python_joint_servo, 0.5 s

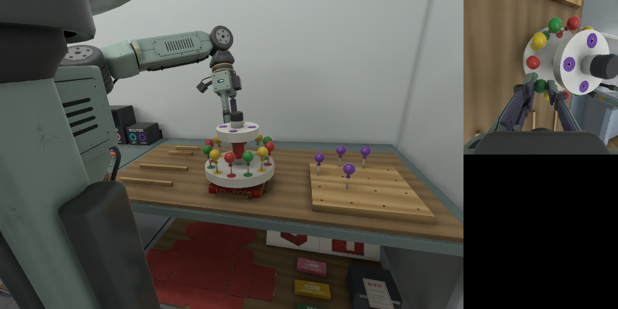R joints -33 117 86 84 42 102 -143, 663 -157 161, -34 -12 -93, -94 10 33, 24. Torso joints 607. Base. Camera 6 -255 335, 92 14 -38, 12 -99 -6
arm.servo_j([-0.572, 2.049, 1.494, 1.469, 0.734, 1.780, -2.497])
arm.gripper.move(0.024)
torso.move(0.607)
base.move(0.000, 0.000, 0.000)

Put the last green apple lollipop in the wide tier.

arm.servo_j([-0.585, 2.040, 1.502, 1.506, 0.752, 1.747, -2.500])
arm.gripper.move(0.021)
